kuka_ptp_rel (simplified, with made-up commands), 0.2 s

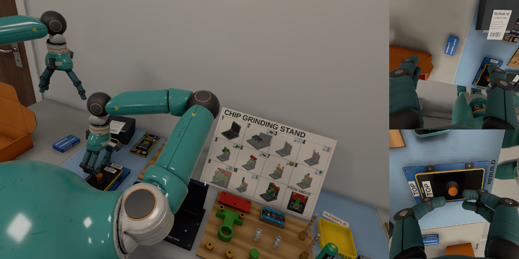R joints 139 48 -87 119 -66 76 109, 348 1 84, -9 2 -100, -98 19 10, 27, tips 0 -23 129, 12 22 131, -12 21 131. L joints 149 71 -92 88 -62 101 -42, 526 213 242, 0 0 -100, 0 -100 0, 126, tips 0 75 145, 12 -74 147, -12 -74 147. Torso joints 341. Base. Camera -237 -314 687, 84 4 -54, 14 -98 16

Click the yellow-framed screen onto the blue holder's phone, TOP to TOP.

R: PTP_REL {A1 3.00, A2 1.11, A3 3.23, A4 -2.45, A5 4.91, A6 4.15, A7 -1.59}
L: PTP_REL {A1 0.00, A2 -0.05, A3 -0.01, A4 -0.04, A5 0.00, A6 0.00, A7 0.01}
